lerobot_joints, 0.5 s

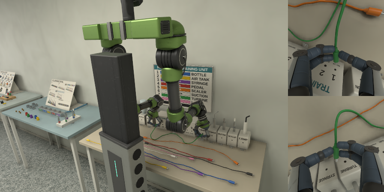R joints -11 0 91 -28 -97 -77, 458 -177 69, 3 19 -98, 7 98 20, 7, tips 0 -13 128, 12 10 130, -12 12 130. L joints -11 -8 99 -25 -106 -59, 393 188 68, 9 -16 -98, -40 90 -18, 7, tips 0 13 128, 12 -11 130, -12 -11 131. Torso joints 828. Base. Camera -709 -805 866, 67 67 -33, 69 -72 -8
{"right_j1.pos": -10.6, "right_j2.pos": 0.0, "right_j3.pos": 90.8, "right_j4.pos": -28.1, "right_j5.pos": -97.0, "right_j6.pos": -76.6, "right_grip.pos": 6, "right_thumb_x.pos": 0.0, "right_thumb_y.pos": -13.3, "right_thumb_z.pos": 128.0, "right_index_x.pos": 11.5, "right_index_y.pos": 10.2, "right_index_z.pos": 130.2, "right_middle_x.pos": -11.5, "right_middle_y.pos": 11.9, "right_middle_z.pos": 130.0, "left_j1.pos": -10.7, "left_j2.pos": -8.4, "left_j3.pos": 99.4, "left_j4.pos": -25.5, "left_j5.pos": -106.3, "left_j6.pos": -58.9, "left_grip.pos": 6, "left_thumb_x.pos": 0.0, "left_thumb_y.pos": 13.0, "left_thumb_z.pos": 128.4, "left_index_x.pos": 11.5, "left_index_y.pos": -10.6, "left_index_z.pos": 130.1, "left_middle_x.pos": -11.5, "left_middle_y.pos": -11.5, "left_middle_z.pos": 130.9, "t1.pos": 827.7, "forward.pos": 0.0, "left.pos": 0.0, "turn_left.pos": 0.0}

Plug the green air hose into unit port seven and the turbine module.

{"right_j1.pos": -10.4, "right_j2.pos": -1.0, "right_j3.pos": 91.5, "right_j4.pos": -27.1, "right_j5.pos": -90.9, "right_j6.pos": -86.5, "right_grip.pos": 0, "right_thumb_x.pos": 0.0, "right_thumb_y.pos": -8.1, "right_thumb_z.pos": 125.6, "right_index_x.pos": 11.5, "right_index_y.pos": 6.3, "right_index_z.pos": 128.4, "right_middle_x.pos": -11.5, "right_middle_y.pos": 7.7, "right_middle_z.pos": 128.3, "left_j1.pos": -27.6, "left_j2.pos": -0.9, "left_j3.pos": 91.3, "left_j4.pos": -22.3, "left_j5.pos": -106.6, "left_j6.pos": -53.0, "left_grip.pos": 0, "left_thumb_x.pos": 0.0, "left_thumb_y.pos": 6.9, "left_thumb_z.pos": 125.7, "left_index_x.pos": 11.5, "left_index_y.pos": -5.8, "left_index_z.pos": 127.7, "left_middle_x.pos": -11.5, "left_middle_y.pos": -6.1, "left_middle_z.pos": 128.1, "t1.pos": 827.7, "forward.pos": 0.1, "left.pos": 0.1, "turn_left.pos": 0.0}
